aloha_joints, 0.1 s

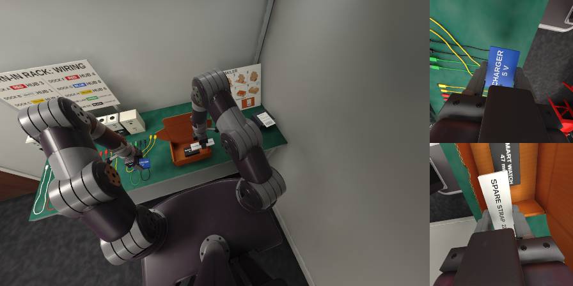R joints -16 52 1 110 -3 17 -71, 434 -87 911, 1 -1 -100, 100 0 1, 42. L joints 13 39 17 109 0 15 -103, 412 269 925, 1 0 -100, -100 1 -1, 54. Torso joints 793. Base. Camera 7 -20 1653, 48 -16 -86, -32 -95 0
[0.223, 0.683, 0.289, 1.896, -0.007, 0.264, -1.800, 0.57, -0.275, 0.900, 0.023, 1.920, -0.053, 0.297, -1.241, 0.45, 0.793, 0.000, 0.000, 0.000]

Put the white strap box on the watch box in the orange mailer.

[0.222, 0.683, 0.289, 1.896, -0.005, 0.265, -1.801, 0.47, -0.402, 0.932, 0.008, 1.844, -0.008, 0.346, -1.149, 0.35, 0.793, 0.000, 0.000, 0.000]
